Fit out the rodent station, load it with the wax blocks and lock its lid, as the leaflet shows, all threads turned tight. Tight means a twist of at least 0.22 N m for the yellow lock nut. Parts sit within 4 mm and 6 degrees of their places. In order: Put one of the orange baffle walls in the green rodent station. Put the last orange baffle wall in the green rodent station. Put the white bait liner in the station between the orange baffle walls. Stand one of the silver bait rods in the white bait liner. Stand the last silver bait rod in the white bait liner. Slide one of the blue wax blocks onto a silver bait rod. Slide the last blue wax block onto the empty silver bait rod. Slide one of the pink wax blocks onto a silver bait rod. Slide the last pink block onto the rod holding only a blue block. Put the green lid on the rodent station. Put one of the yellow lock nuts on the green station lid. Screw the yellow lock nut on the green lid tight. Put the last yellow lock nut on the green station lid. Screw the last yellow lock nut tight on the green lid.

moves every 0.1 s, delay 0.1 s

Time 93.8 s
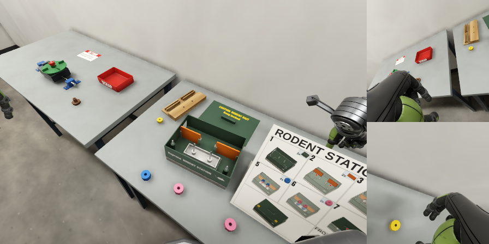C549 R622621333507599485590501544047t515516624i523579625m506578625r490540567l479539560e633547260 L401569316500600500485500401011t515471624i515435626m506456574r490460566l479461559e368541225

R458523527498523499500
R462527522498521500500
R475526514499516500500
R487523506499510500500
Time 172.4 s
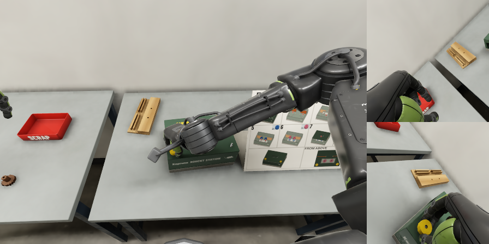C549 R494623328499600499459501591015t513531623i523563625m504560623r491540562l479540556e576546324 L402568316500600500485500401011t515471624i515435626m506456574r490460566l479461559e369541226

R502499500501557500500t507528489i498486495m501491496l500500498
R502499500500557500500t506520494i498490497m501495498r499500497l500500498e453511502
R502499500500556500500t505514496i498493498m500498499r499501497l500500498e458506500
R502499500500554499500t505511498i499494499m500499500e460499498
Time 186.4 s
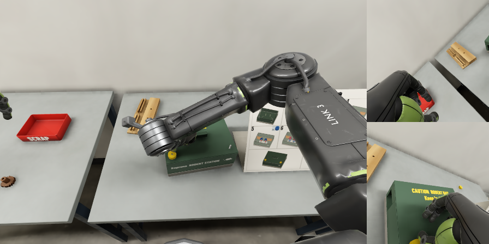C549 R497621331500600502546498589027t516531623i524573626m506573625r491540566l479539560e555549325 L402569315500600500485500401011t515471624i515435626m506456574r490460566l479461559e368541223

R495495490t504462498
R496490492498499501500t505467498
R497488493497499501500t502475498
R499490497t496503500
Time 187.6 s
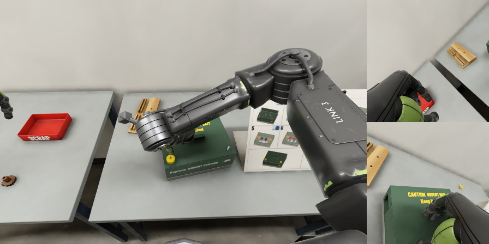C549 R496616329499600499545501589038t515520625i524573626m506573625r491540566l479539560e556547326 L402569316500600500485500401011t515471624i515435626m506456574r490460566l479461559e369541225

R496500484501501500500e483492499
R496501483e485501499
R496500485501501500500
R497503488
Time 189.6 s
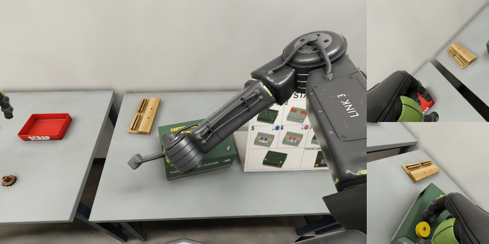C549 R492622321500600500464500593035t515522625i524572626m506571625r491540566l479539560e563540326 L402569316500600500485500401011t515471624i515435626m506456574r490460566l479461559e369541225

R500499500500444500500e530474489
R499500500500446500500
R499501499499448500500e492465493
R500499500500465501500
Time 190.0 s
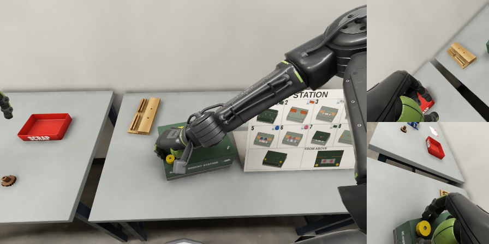C549 R492623321501600500407501538035t515522625i524572626m506571625r491540566l479539560e574528322 L402569316500600500485500401011t515471624i515435626m506456574r490460566l479461559e369541225

R500498501500486501500
R501499500
hold
Rt500505500i500496500m500497500
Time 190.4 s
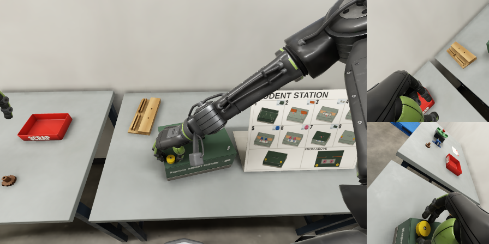C549 R492623321500600499401500516035t515522625i524572626m506571625r491540566l479539560e571521320 L402569316500600500485500401011t515471624i515435626m506456574r490460566l479461559e369541225

R501500499500501501500t500507500i500494500m500495500
R500500498500502501500i500494500m500495500
R501500498500503500500t500501499i500494500m500495500
R501499499500505500500t501505499i500498500m500499500
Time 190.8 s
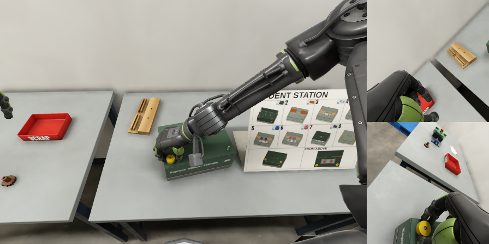C549 R492623321500600499402500518025t514526625i524566626m506567625r491540566l479539560e572522321 L402569316500600500485500401011t515471624i515435626m506456574r490460566l479461559e369541225

R500499499500510500500t502518495i499493498m500494498r499500499l500500498
R501500498500517500500t504532488i498487495m499488494r500500497
R502500499500530500500t506541481i497482493m499484492r500500497l501500497
R501499500500543501500t507537483i497483493m500489494r500500497
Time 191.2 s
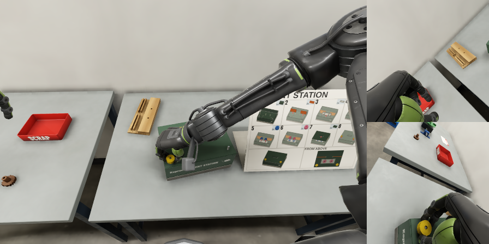C549 R492623321500600499407501537017t512530624i524563625m506560623r490540564l479539558e576528321 L402569316500600500485500401011t515471624i515435626m506456574r490460566l479461559e369541225

R501499500501551501500t508535484i497482493m500489495r500500497l501501497e485536508
R501499500501555500500t509533486i497483494m500490496r500500497
R501499500501556500500t509529489i497486496m499491497r500500497l500500498e456523510
R501499500501556501500t509525491i497488496m500494497r500501497l500500498
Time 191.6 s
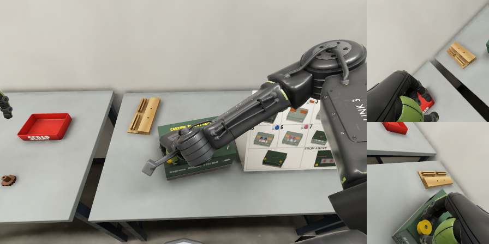C549 R492623321500600499457501590016t511531624i524563625m506561623r490540560l479540555e572543325 L402569316500600500485500401011t515471624i515435626m506456574r490460566l479461559e369541226

R501499501501557501500t508520494i498491497m500496499l500500498e452524503
R501499501501557500500t508516496i499493498m500498500r500501498l500501498
R501499500501557500500t508513496i499495498m500499500l500501498e458519497
R501499500500556500500t508512497i499496499m500501500r499501499e461498497
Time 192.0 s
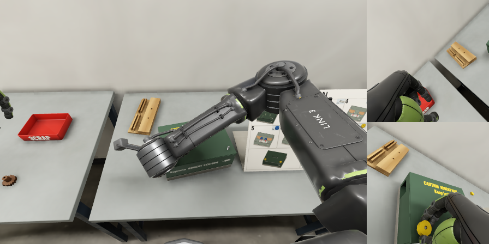C549 R492623321499600500537501593018t512529624i524563625m506561624r491541557l479541552e554554326 L402569316500600500485500401011t515471624i515435626m506456574r490460566l479461559e369541226

R501499500501543500500l500501499e468488497
R501498501501521499500t507516496i498492498m500498499r499502499
Rt508524492i498488496m500493497
Rt508526491i498486496m500492497
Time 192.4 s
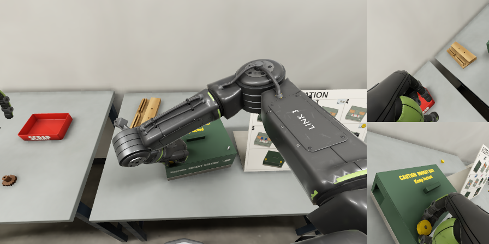C549 R493623320500600500576500565018t513529624i523564625m506561624r490542556l478542551e543553325 L402569316500600500485500401011t515471624i515435626m506456574r490460566l479461559e369541226

Rt507525491
Rt503512497i499494498m500497499
R500499502501499500500t499500500i500501500m500501500
R499498502501492500500t500498500i500503500m500503500
R500496502500482500500t501496500i500505500m500505500
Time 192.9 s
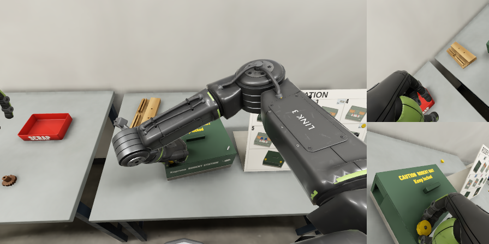C549 R493623320500600500576500565019t512528624i524564625m506561624r490543556l478542551e542552325 L402569316500600500485500401011t515471624i515435626m506456574r490460566l479461559e369541226

R500496501500469500500t502494500i500507500m500508501r500498502l500499502
R500497500500455500500t503495500m500509501r500497504l501498503e520477503
R500498499500447500500t502497500i500503500m500506501r500498506l501498506
R501499498500446500500t501500500l500500504e535475501
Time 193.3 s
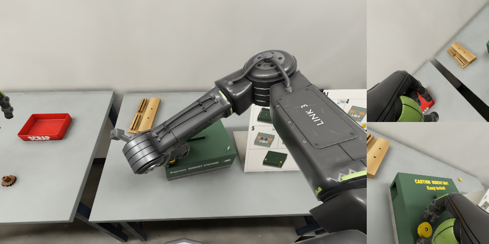C549 R492622321500600500541500591033t514522624i524571625m506569624r490541558l478541553e547547326 L402569316500600500485500401011t515471624i515435626m506456574r490460566l479461559e369541225

R501500498500446500500r500500503l500500503
R501499499500445500500r500500502l500500502e544478495
R501499499500445500500r500500502
R501498499500445500500r500500502e538476490
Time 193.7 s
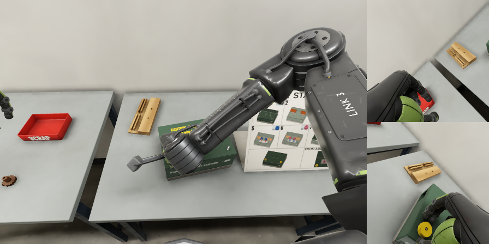C549 R492622320500600500462500592035t515522624i524571625m506572625r490540563l478540557e564537325 L402569316500600500485500401011t515471624i515435626m506456574r490460566l479461559e369541225

R501500499500445500500r500500502l501500501
R501501499500445499500e504470492
R500501500500460500500
R499499502500482501500l500499501e494488498
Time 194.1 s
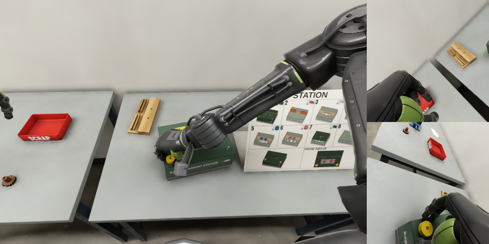C549 R492623319501600500407501536034t515522624i524571625m506572625r490540565l479540559e573526321 L402569316500600500485500401011t515471624i515435626m506456574r490460566l479461559e368541225

R501499501
hold
hold
hold
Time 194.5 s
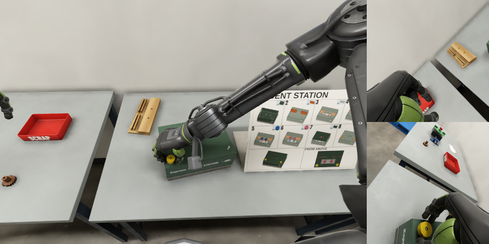C549 R492623320500600500402500520034t515522624i524571625m506572625r490540566l478539560e572523321 L402569316500600500485500401011t515471624i515435626m506456574r490460566l479461559e369541225

R500500499t500505500i500495500m500494501
R500500499500502500500m500491501
R501500499500503500500t500505500i500495500m500495500
R501499499500505500500t500499500i500495500m500496500
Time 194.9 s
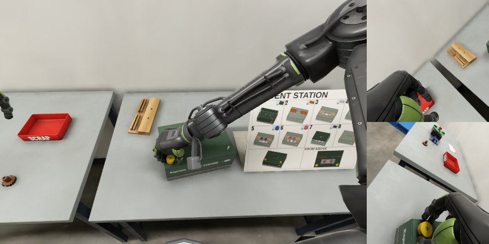C549 R492623320500600500402500521028t515525625i524568625m506567626r490540566l478539560e572524321 L402569316500600500485500401011t515471624i515435626m506456574r490460566l479461559e369541225

R501499499500512501500t501514496i499494498m500494497r500500499l501500499
R501500499500520501500t504532488i498486495m499485493r500500497l501500497
R501500499500533500500t506545478i497481492m499480489e507532505
R501499500500546500500t507546475i497480491m499478488r500500497l501500497e491533507
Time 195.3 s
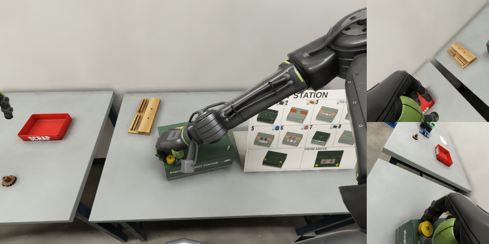C549 R492623320500600499407500538020t514528624i523562624m506563625r490540565l479539559e577530322 L402569316500600500485500401011t515471624i515435626m506456574r490460566l479461559e369541225

R501499500500553501500t507544476r500500497l501501497
R501499501501554501500t506540480i497483493m499479490e464524510
R502499502501555500500t504535484i498484494m502481491r500500497l500500498
R502499501501555500500t501527489i499488496m501486494r500501497l500500498e452521505
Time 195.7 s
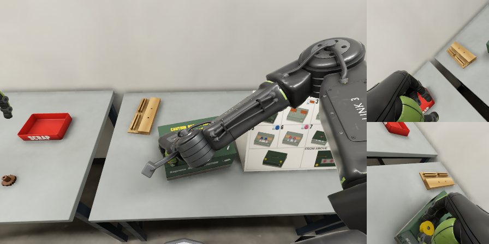C549 R491623320499600499456500590017t516531623i522562624m505563624r490540561l479540555e569543325 L402569316500600500485500401011t515471624i515435626m506456574r490460566l479461559e369541225

R503499500500555500500t501522492i499493497m498489495l500500498
R503499500500555500500t500519494i499494498m500490496r500501498l500501498
R503499500500555500500t500516495i499495498m500491496r500501498e464518496
R504499500500553499500t499511497i500497499m499492497l500501499e464498496
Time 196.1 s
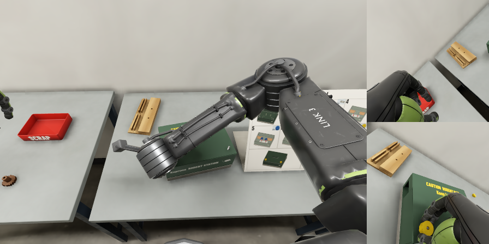C549 R492623321499600500534501594018t516530624i523562624m507564625r490541558l479540552e552554326 L402569316500600500485500401011t515471624i515435626m506456574r490460566l479461559e369541225

R503499499501535499500t500514496i499496499m499491496r500501499l500501499e477490498
Rt500520493i499494498m499489495r499501499l500501499
R503499499500502500500t501526491i498491497m499486494r499502499
R503499499t502532486i498487495m499483491
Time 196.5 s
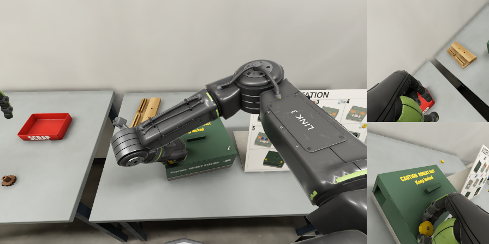C549 R492623321500600501576499564019t515529624i523562624m506564625r490542556l478541551e542553325 L402569316500600500485500401011t515471624i515435626m506456574r490460566l479461559e370541225

Rt502529489i498488496m500485493
R503499499500498500500t500511497i500496499m500494498r500499500
R503499499500496500500t500499500i500501500m500501500
R503497499500488500500t500497500i500504500m500503500
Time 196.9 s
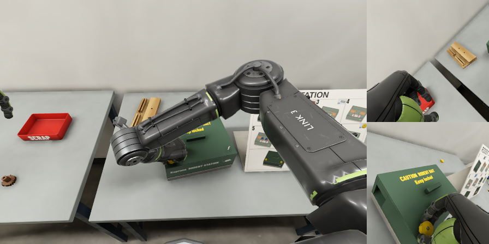C549 R492623321500600500576500564018t516529624i523562624m506563625r490543556l478542551e542553325 L402569316500600500485500401011t515471624i515435626m506456574r490460566l479461559e369541225

R502496499500478500500t499495500i500505500m500505500
R501497499500463500500t498495500i500507501m500507501r500499504l500499501e515480503
R501499500500452500500t498496500l501498505
R501499500500446500500t499498500i500504501m500503500r500499507l501499504
